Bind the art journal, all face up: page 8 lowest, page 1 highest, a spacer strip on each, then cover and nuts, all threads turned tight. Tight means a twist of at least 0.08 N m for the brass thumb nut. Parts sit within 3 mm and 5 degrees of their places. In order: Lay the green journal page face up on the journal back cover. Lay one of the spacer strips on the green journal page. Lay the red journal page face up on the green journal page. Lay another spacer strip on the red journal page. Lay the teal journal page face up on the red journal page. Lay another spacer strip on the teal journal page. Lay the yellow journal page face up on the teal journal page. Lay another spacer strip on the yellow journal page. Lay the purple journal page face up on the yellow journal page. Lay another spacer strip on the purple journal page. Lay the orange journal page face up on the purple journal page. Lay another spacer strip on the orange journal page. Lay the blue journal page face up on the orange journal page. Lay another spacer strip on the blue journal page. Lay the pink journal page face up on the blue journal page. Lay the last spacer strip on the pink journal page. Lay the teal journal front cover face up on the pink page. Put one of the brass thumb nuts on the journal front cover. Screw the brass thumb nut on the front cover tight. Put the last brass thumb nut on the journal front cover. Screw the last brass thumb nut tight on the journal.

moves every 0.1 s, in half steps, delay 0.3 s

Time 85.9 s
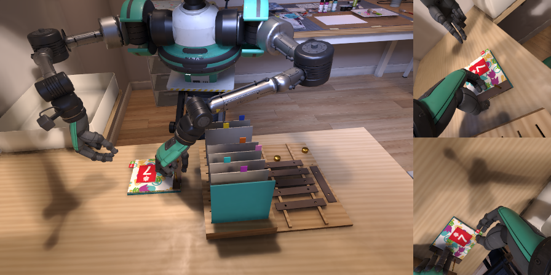C539 R426618381574567503433574498011t514534624i523560626m506560625r490540566l478539559e370566457 L473633378513599501599487510025t514474624i524434625m506434625r490457556l478458551e567567408

L500486500e500488500
R502498500498498500500 L500470502e504480501
R509492496497494503500 L500446502i500499500m500499500r500501502l500501502e504472501
R520486490493488506500 L500426500r500501503l501503503e507470503
R536476478490480510500 L505408497500496500500r500500505l501502505e511462506
R549468471486474513500 L515402495498490502500i499500500r500500505l500501503e521458510
R558464465483470514500 L528398490498480502500r500501503l500500502e528454515
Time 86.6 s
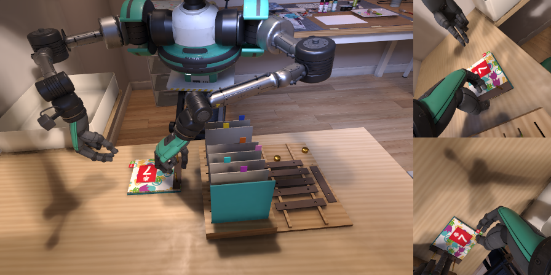C539 R428617380573568504432573494011t514534624i523560626m506560625r490540566l478539559e371566455 L473623378513599501599487510026t514474624i524432626m506433625r490458557l478460553e568562408

R560462465481468514500 L540396485498472502500r500500502l500500502e537456521
R560460465481468516500 L550402483498466500500r500500502e540454526
R560462467483468516500 L559412479498464502500r500500502l501500502
R560462467483468516500 L574430472498462502500r500500502l501500502
R560462467481468516500 L585450467498462502500
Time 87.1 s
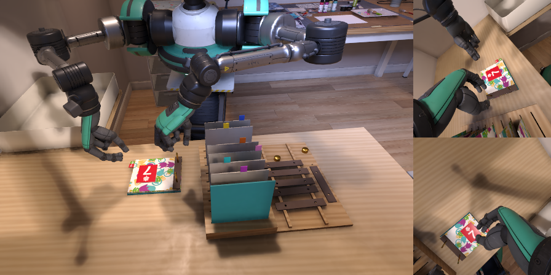C539 R440610373563577511429563469011t514534624i523560626m506560625r490540566l478539559e379562443 L479600376511599501596489525027t514474624i524432626m506433625r490459562l478461557e576551412

R560462467481468516500 L597472465496462501500r500501501
R560462467481468514500 L602488462496462501500r500501501l500500501e558504543
R560462467483468514500 L606498461496462501500e555506545
R560462467481468516500 L606498461498462502500e550508544
R560462467481468516500 L604498461497462503500r500500501e547508545
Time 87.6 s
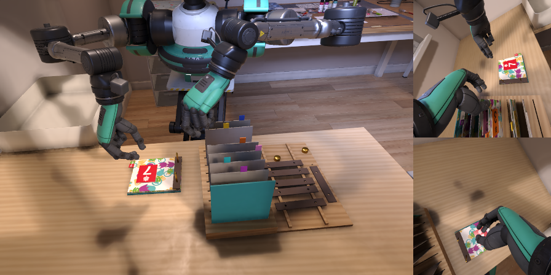C539 R454600364547587514434546440011t514534624i523560626m506560625r490540566l478539559e391556433 L500587368508600502583492556027t514474624i524432626m506433625r490459565l479461559e591549422

R561466469481468514500 L606500461496462501500
R561466470483468514500 L606500461496462501500
R562470474483466516500 L606500461498462500500
R565476480481466516500 L604500461498462500500
R569482487481468514500 L602502462496462501500
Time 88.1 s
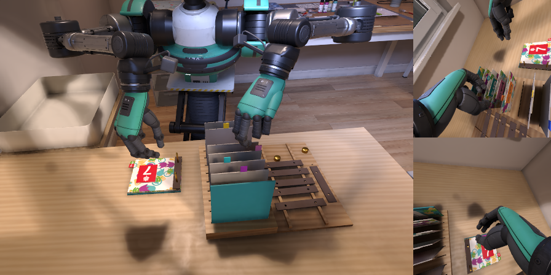C539 R469591355531594511450526417011t514534624i523560626m506560625r490540566l478539559e405550426 L527586358505600502559496580027t514474624i524432626m506433625r490459566l479461560e602552433

R572488495481468514500 L591516466497462503500
R576494500481468514500 L576532471497460503500
R577500504481468514500 L553556480496460501500
R577504508483468514500 L534574489496462501500e508512510
R577508508483468516500 L515594495496466501500e503512503
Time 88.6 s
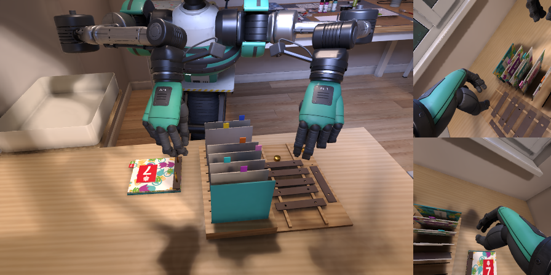C539 R488587351513599501477504403011t514534624i523560626m506560625r490540566l478539559e417547422 L554590348501600501526499597027t514474624i523432626m506433625r490459566l479461560e607556440

R573514509483470514500 L506602499496470501500
R552530505488478509500 L500606502498476500500
R528546504493488506500 L498600502498484502500
R508536500 L498586500498492500500
L500566500
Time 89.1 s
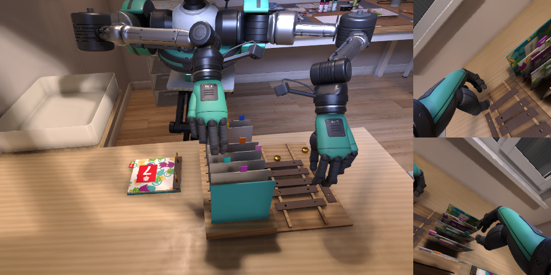C539 R505589352502599490502490401011t514534624i523560626m506560625r490540566l478539559e428547421 L559611346501600499499501600027t514474625i523432626m506433625r490459566l479461560e608560441

L500536500
hold
L500500500500500500500
hold
R500502500 L498500502
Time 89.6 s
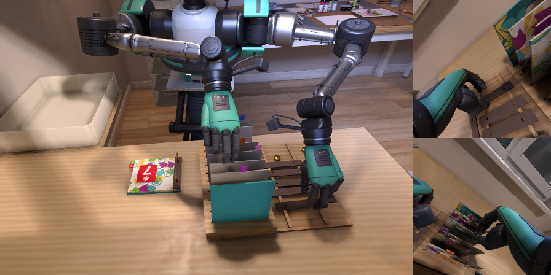C539 R507595352501599488505488401011t514534624i523560626m506560625r490540566l478539559e428549420 L559627346500600498493502600027t514474625i523432626m506433625r490459566l479461560e607564439

R501508504 L499508504500498500500
R501516506498498500500 L501516506500496502500
R501522504 L501522504
R500524502 L500522502500498500500
R500520500 L498518500
R500516500 L500512500
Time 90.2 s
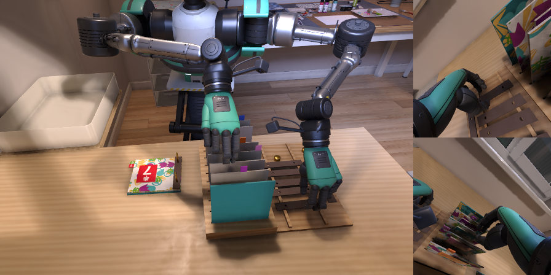C539 R507597353501599488506488401011t514534624i523560626m506560625r490540566l478539559e428550420 L559630347499600499492501600027t514474625i523432626m506433625r490459566l479461560e607564439

L500506500
hold
hold
hold
R500500498t501505500i500494500m500495500 Lt501494500i500506500m500504501
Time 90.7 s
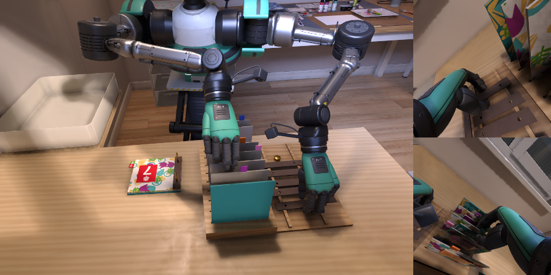C539 R507601353501599488506487401011t514534624i523560626m506560625r490540566l478539559e428551420 L559633347500600499491501600027t514474625i523432626m506433625r490459566l479461560e607565439

R499500496
R501500494i500493499m500495500 Li500506500m500505500
R501498496t500504500i500494499m500495500 Lt500499499i500502499m500501499
Rt500504500m500495499 Lt500493498i500504498m500503498r500500499l500500499
R500494500t500503499i500498499m500499499 Lt501487496i499506498m500505498r500500497l501500497
R500480500t501510496i499496498m500497497r500501498l501501498 Lt502484496i499507498m500507498
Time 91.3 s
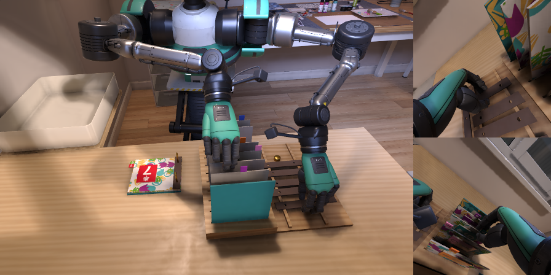C539 R507601352501599488506487401000t515538624i524553626m506554626r490540566l478539559e428551420 L559633347500600499491501600020t515471625i524437626m506436626r490459566l479461560e607565439

R496464501t502516493i498493497m500494496r500500497 Lr500500497l501499497
R482450502t502516493i498492496r500500497l501501497 Li499508498r500500497l501500497
R464444502t502515494i498491496m499493497r500500497
R434444498r500500497l500500498 Lm499507497r500500497l500500498
R411454495r500500497l500500498
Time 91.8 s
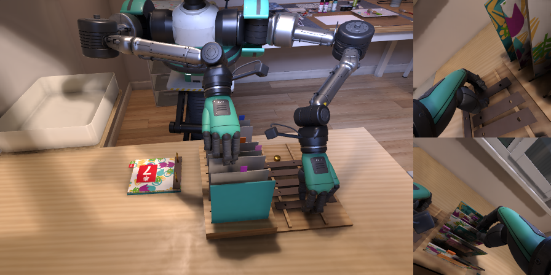C539 R506595352501599487506487401000t515540624i524552625m506553625r490540563l479540557e427549420 L559633347500600499491501600017t515469624i524437625m507437625r490459562l479461556e607565439

R394464492i497492497r500500497l500500498 Lr500499497l500500498
R388476491502500498500
R388484491507504494500r500501497l500501498 Lr500499498l500499498
R394490492514510491500
R419494493521516485500 Lr499499498
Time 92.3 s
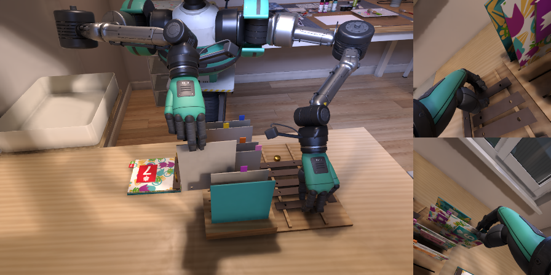C539 R484584350502599487506487401000t515540623i524552625m505553625r490540559l479540554e409545425 L559633347500600499491501600017t515469624i524437626m506437625r490459558l479461553e607565439

R444498496525520482500r500501499l500501498 L500498500
R463500498526522480500 L500486500r499499499l500499499
R467500499526522480500 L502468500e503486503
R465502499528522480500r500501499 L504440501e506480511
R464504502526522480500 L508416500500502500500
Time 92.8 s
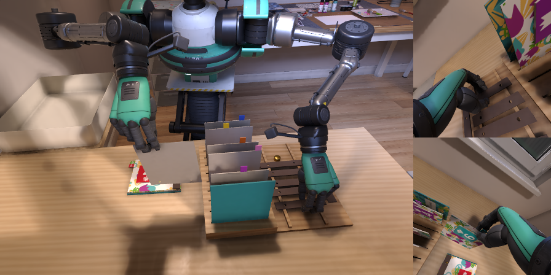C539 R465583350517598505490507401000t515540623i523552625m505552625r490542557l478542551e399548430 L559632347500600498491502600017t515469624i524437626m506437625r490458556l478459551e607565439

R464504504526522480500 L508396500502510500500
R465510508526522480500 L507392503503518497500
R465514508526522478500 L502386502503526497500
R463520510524524478500 L496390501505532497500
R462520514524524478500 L482402504505538497500
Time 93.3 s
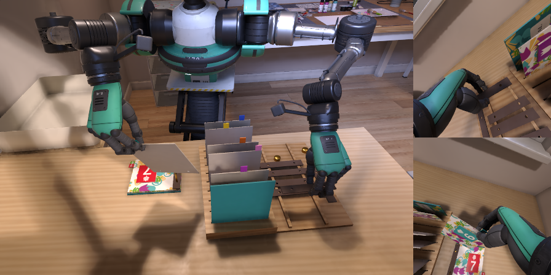C539 R457584351535591521476531408000t515540623i523552625m505552625r490542556l478542551e397551430 L561611347500600499497501600017t515469624i524437626m506437625r489458556l478459551e609560442

R463520516524524478500 L463418508505540495500e488474482
R465522516524522478500 L442442515505540495500e485474477
R465526518524522478500 L426462518505538495500e480478472
R466530522524524478500 L411484523505538495500e477484468
R469530525524524478500 L401492525505538497500e474484463
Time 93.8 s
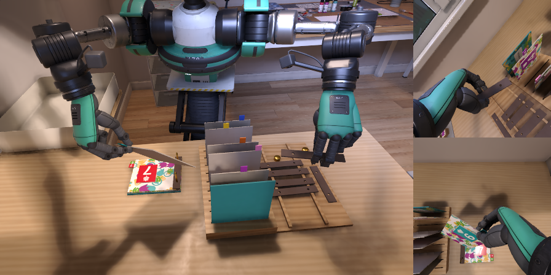C539 R448590355559575530466557425000t515540623i523552625m505552625r490542556l478542551e391556433 L552588350505600503532496595017t515469624i524437626m506437625r489458556l478459551e607554440

R471532529524524478500 L396500529505538497500e467484460
R472534531524524478500 L395502527505538497500e462486457
R472536533524524478500 L395500527503540497500e458486456
R472538533524522478500 L395500527505540497500e454486457
R475536534524522478500 L395498527505538497500
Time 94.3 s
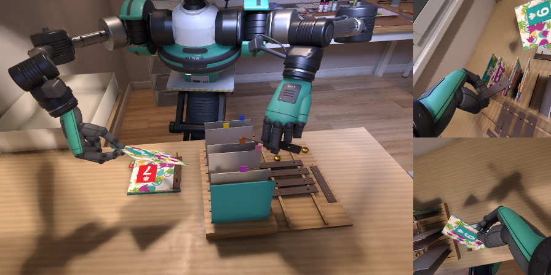C539 R442596361576558529465575444000t515540623i523552625m505552625r490542556l478542551e383562439 L529587355510599504559491580017t515469624i524437626m506437625r489458556l478459551e599550430

R477536536524522478500 L395500527505538495500
R480538539524522478500 L398502528503538495500
R482536541524522478500 L400506528503538497500e436490461
R485534542522522479500t501515494i498490496m500494497 L413514523505538497500
R486534542522522481500 L428528519505538497500
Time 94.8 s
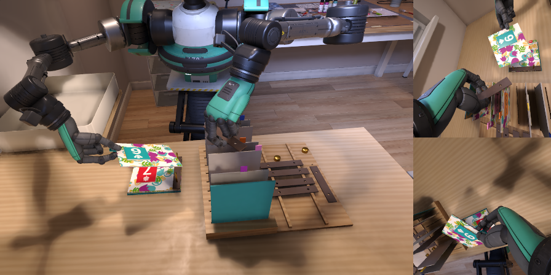C539 R436605370591536522472591468000t515540623i523552625m505552625r490542556l478542551e375569449 L503587362516599504582485555017t515469624i524437626m506437625r489458556l478459551e585548418

R488536541522520481500 L448546515505536497500t501485495m500506498
R488534541522520481500e479508543 L463562510503534497500
R490532539519520482500 L479574507503534497500
R491528533517516484500 L489578504503532497500
R494528522510510490500 L493572504503528497500e483534489
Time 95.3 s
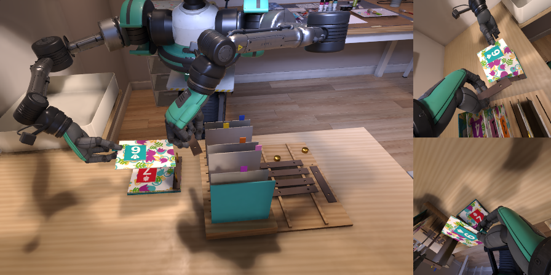C539 R433615381599514507486599494000t515540623i524552625m506552625r490542556l478542551e369574460 L485598366521598502595479522017t515469624i524437626m506437625r489458556l478459551e571550410

R498526509 L496560501502522498500e486524493
R500518502 L498536500502512500500
R500508500500500500500
hold
hold
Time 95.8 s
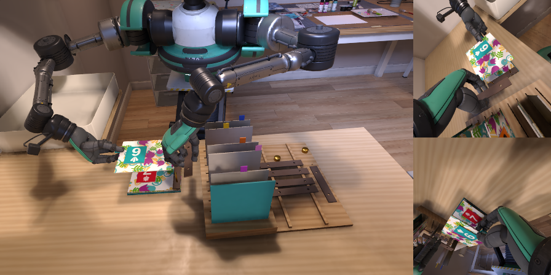C539 R432620384600508501492600500000t515540623i524552625m506552625r490542556l478542551e367575465 L484612366523597500597477504017t515469624i524437626m506436625r489458556l478459551e567558408

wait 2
R512502499502500502500
R522506499503502503500
R527508500503502505500
R519508502503502503500
R513512501500502502500 Lt502486496
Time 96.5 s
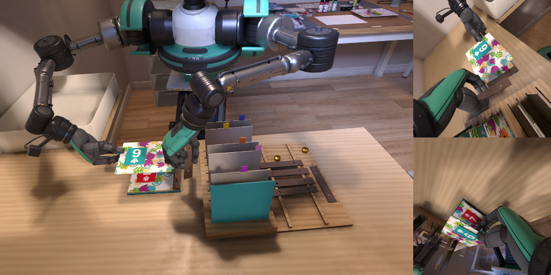C539 R433621384600509501491600501000t515540623i524552625m506552625r490542556l478542551e368576464 L484612366523597500597477504017t515469624i524437626m506436625r489458556l478459551e567558408

R504516501
R500512500
hold
hold
hold
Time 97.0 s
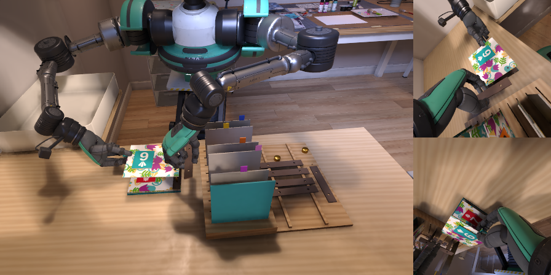C539 R437624384599511500489599502000t515540623i524552625m506552625r490542556l478542551e368576464 L484612366523597500597477504017t515469624i524437626m506437625r489458556l478459551e567558408

R502502502502500500500
R502504502
R500506500t502515495m500495498
R500506500
R500506500
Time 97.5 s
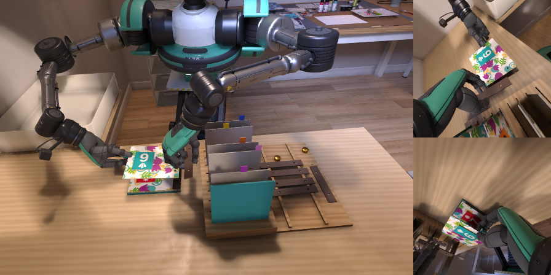C539 R437625384599511500489599503000t515540623i524552625m506552625r490542556l478542551e368577463 L484612366523597500597477504017t515469624i524437626m506437625r489458556l478459551e567558408

R500506500
R500506500
R500506500498502502500
R500504502499502506500
R500500502500500508500
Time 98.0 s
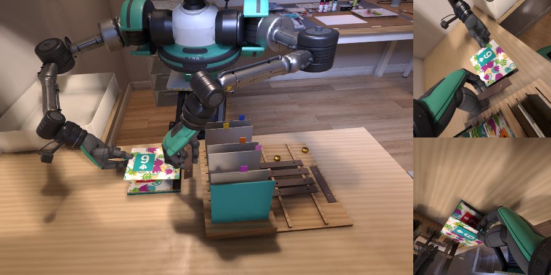C539 R437627384599511500489599503000t515540624i524552625m506553625r490543556l478542551e368577463 L484612366523597500597477504017t515469624i524437626m506437625r489458556l478459551e567558408

R502498502501500512500
R504500499499500516500
R504502499498500521500
R504504501499500525500
R502504502500500527500t503515494i497490496m500494497 Lt503486496i498509497
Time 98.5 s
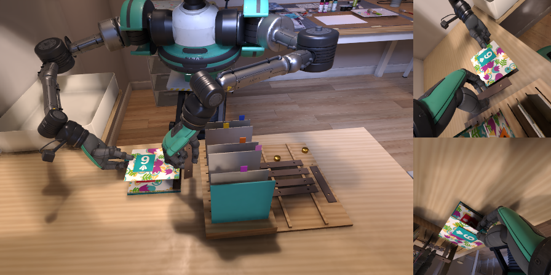C539 R437628384598518499482598503000t515540624i524552625m506553625r490542556l478542551e368576463 L484612366523597500597477504017t515469624i524437626m506437625r489458556l478459551e567558408

R502504502499500525500
R500502500499500516500
hold
R500500500m499492496
hold
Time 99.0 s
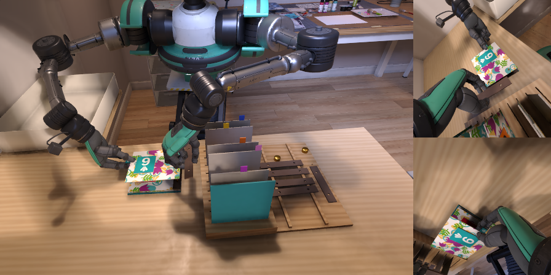C539 R437630384593537499463593502000t515541624i523552625m507554626r490542556l478542551e369574461 L484612366523597500597477504017t516469624i523437625m506437625r489458556l478459551e567558408

hold
hold
Lt501486496
R502500502
R504500499
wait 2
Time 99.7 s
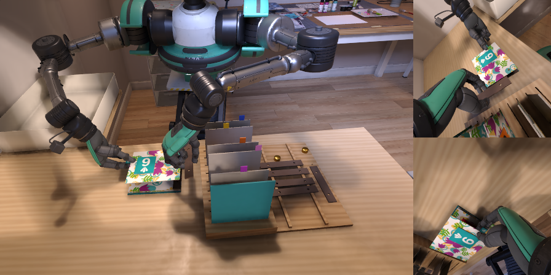C539 R437630384592538499462592503000t515541624i523552626m507554626r490542556l478542551e369574461 L484612366523597500597477504017t516469624i523437625m506437625r489458556l478459551e567558408

R502498502
R501498504
hold
R498500500
hold
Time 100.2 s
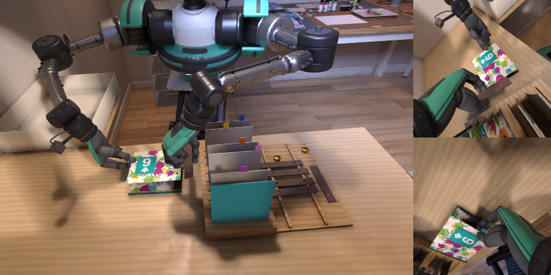C539 R438630384592538499462592503000t515541624i523552626m507553626r490543556l478542551e369574461 L484612366523597500597477504017t516469624i523437625m506437625r489458556l478459551e567558408

hold
Lt500486496i499508498
hold
hold
R500500500500500510500t502507498i499495498m499496498
R500502500499500523500t499500500i500499500m500499500
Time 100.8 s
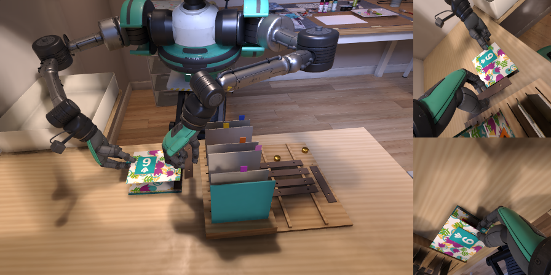C539 R438630384592538499462592503000t515541624i523552626m507553626r490542556l478542551e369574461 L484612366523597500597477504017t515469624i523437626m506437625r489458556l478459551e567558408

R502502500500500527500t500499500i500501500m500501500
R502502502500500527500t500499500i500501500m500502500 L498500502
R502502502501500522500t501499499i499501499m500502499e507484484 L491502508499502504500
R500500500499500516500t501498499i499502499m500503499 L483504518498502511500
R494500499500500510500t501495500i500506499m500505499r500500503l500499503 L473504528500502520500
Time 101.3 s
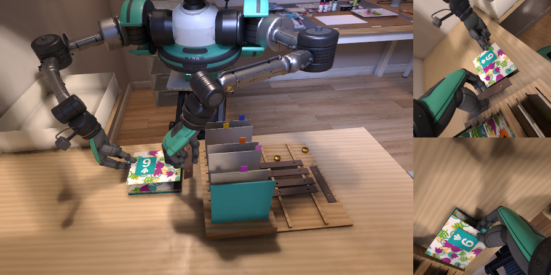C539 R437631384585552500448585503002t515538624i524555626m507555626r490543556l478542551e370572458 L484612366523597500597477504017t515469624i523437626m506437625r489458556l478459551e567558408

R486500501t500494501r500499504 L463508539502502526500
R471494500t500497501i501503500m500502500r500497504l501498506 L460510541502502526500
R461486498498500500500r500498505l500499504 L465512536499500525500
R462462496497498507500t500501500r500500504l500500503 L478516523499500516500
R470442494499496513500r500500504l500500502 L492520510
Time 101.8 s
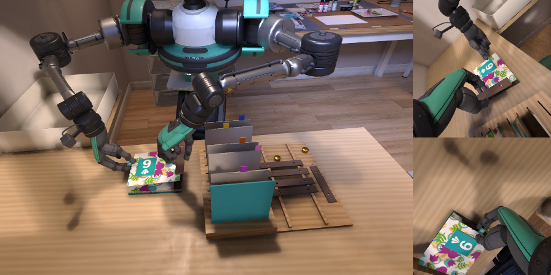C539 R435631384580559500441580503013t515533624i524561625m507561625r490541560l478540554e370570457 L476614373506600500600494502017t514469624i523437626m506437625r489458556l478459551e571563409

R482436492499496515500 L498514502
R490446492499498513500r500500502 L500508500
R497466495l501500501 L500502500
hold
hold
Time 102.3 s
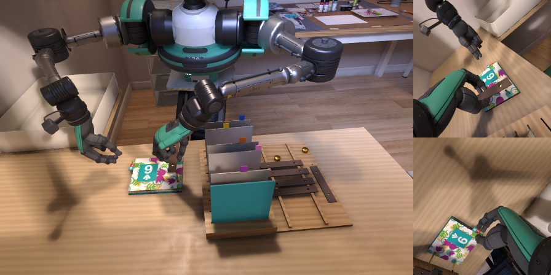C539 R428619383575566500434575500012t515533624i524560625m507560625r490540565l478540558e370566458 L473618376499600500600501502017t514469624i523437626m506437625r489458556l478459551e573566410

Rl500499501
Lt502486496i499508497
hold
L504506501500498500500
L511518502502494502500e513502505
L513524503503494503500e513506505
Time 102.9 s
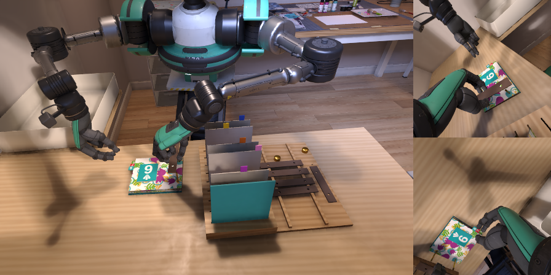C539 R427618382574567500433574500012t515533624i524560625m507560625r490540566l479539560e370565458 L473618376499600500600501502017t515469624i523438625m506437625r489458556l478459551e573566410

L508522500
L502518500
L498516500
L498512502
L500510502
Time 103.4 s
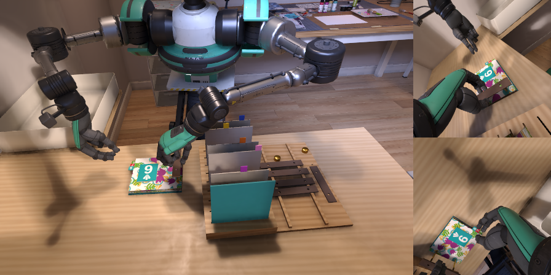C539 R427618382574567500433574500012t515533624i524560625m507560625r490540566l479539560e370565458 L474623376498600501600502505017t515469624i523438625m506437625r489458556l478459551e575568411

L500508500
L500508500
L500508498
hold
L502502500
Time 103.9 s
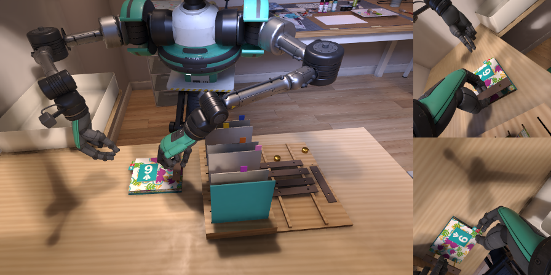C539 R427618382574567500433574500012t515533624i524560625m507560625r490540566l479539560e370565458 L474626377498600501600502505017t515469624i523438625m506437625r489458556l478459551e575569410

L502500502
L503500503
L501500504
L498502502
L498502500
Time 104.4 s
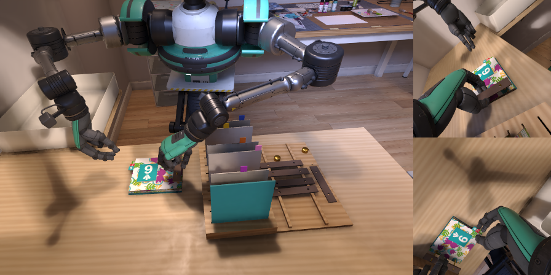C539 R427618382574567500433574500012t515533624i524560625m507560625r490540566l479539560e370565458 L475626377498600501600502505017t515469624i523437625m506437625r489458556l478459551e575569411

L498502498
hold
hold
hold
L500504500499500494500
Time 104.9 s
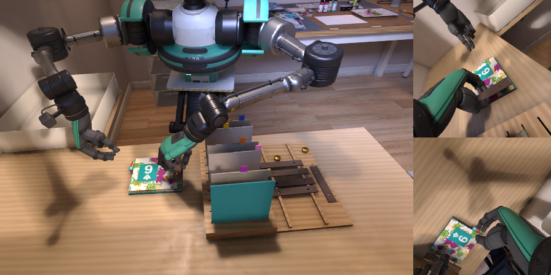C539 R427618382574567500433574500012t515533624i524560625m507560625r490540566l479539560e370565458 L474627376498600501600502505017t515469624i523438625m506437625r489458556l478459551e574570410

L498508500499500488500
L496512501500500482500
L496514501500500480500
L498516500501500484500
L498516500500500490500
hold
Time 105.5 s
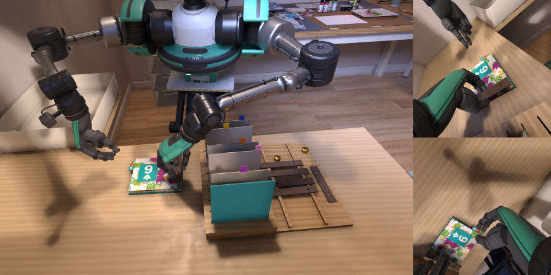C539 R427618382574567500433574500012t515533624i524560625m507560625r490540566l479539560e370565458 L474629376509600501599491505017t515469624i523438625m506437625r489458556l478459551e570568408

L500504500
hold
L500500502
Lt502489497i499506498m500504498
Lt501496499i500502499m500502499
Lt500501500i500499500m500499500
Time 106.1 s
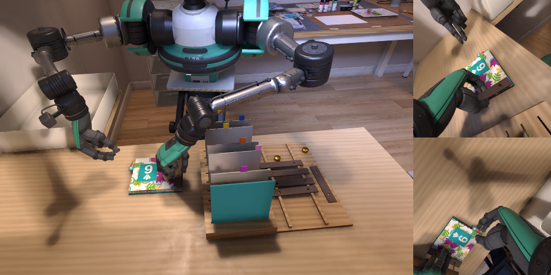C539 R427618382574567500433574500012t515533624i524560625m507560625r490540566l479539560e370565458 L474632376513599501599487505017t515469624i523438625m506437625r489458556l478459551e567568408

Lt500501500i500499500m500499500
Lt500502500i500498500m500498500
Lt500502500i500497500m500497500
Lt500503500i500496500m500497500
Li500498500
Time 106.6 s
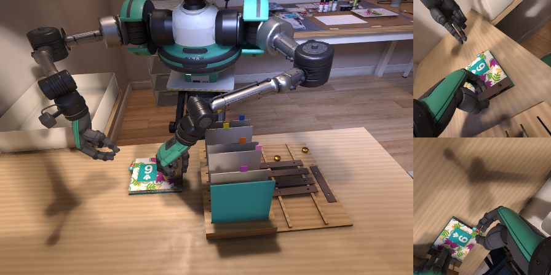C539 R427618382574567500433574500012t515533624i524560625m507560625r490540566l479539560e370565458 L474632377513599501599487505021t515471624i524436625m506435625r489458556l478459551e567568408

Li500498500
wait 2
Lm500499500
L500498500
L500486500e498486498
R500498502500498502500 L500470500
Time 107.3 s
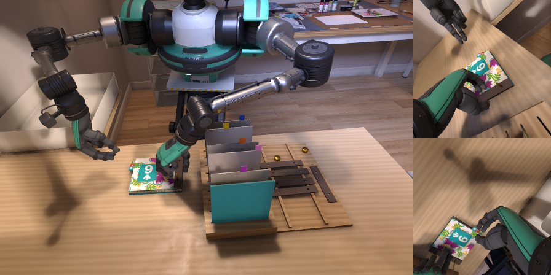C539 R427618382574567500433574500012t515533624i524560625m507560625r490540566l479539560e370565458 L474632377513599501599487505027t515474624i524432625m506433625r489458556l478459551e567568408

R509492502497494505500 L500444500r500502503l501502503
R520486500493488506500 L502424500500498500500r500502506l501502505
R535476499490480508500 L508406500500492500500l500501504
R545470499486474513500 L517400503500486500500r500500502l500500502e523452511
R553464499483468516500 L529396504498478500500r500500502l500500502e532446518
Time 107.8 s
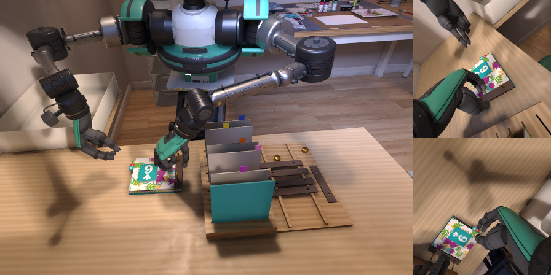C539 R430616383572569503431572494012t515533624i524560625m507560625r490540566l479539560e370565457 L474619376513599501599487506028t515474624i524432625m506432625r490460560l479461555e568563408

R555462500481468516500e518476471 L540396504497470503500e542448526
R558462502483466516500e520474471 L550406506497464503500r500500502e552456532
R557460500483466516500 L560418505498462502500r500500502l501500502
R557462500483466516500 L573440507498460500500r500500502
R557462500481468516500 L583458507498462502500r500500502
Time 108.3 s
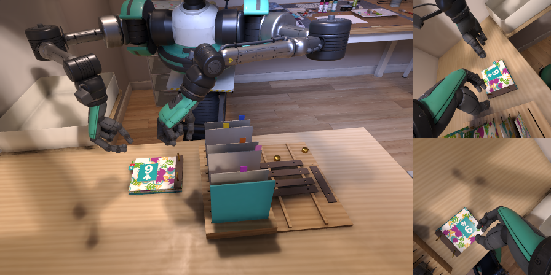C539 R441608383562578510428561467012t515533624i524560625m507560625r490540566l479539560e374560450 L482596377511599501596489527028t515474624i524432625m506432625r490460563l478461557e578551413

R557464500481468516500 L593478506497462503500l500500501
R557462500483468514500 L600492507498462502500r500500501
R558462502483466514500 L602498509498462500500e570512567
R556462502483466516500 L602498507498462500500e563516574
R556462502481468516500 L602498509496462501500e557518576
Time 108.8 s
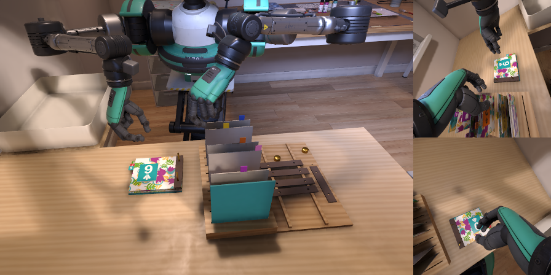C539 R455599382546588513434544439012t515533624i524560625m507560625r490540566l479539560e382555442 L504587379508600502581493558028t515474624i524432625m506432625r490460566l478461559e596550427

R556464502481468516500 L602500509496460501500
R560464501481466516500 L602498507497460503500
R562472505483466516500 L602500509498462502500
R568478504483466514500 L600502509498462500500
R575482504483468514500 L596504508498462500500
